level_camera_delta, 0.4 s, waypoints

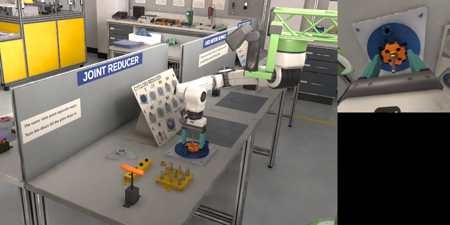R 135 675 1367, 0 100 0, -88 0 47, 73. Base. Camera 1570, 2 36 93, 100 -4 0

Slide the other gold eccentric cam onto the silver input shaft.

R459451461500497500467 B500500500
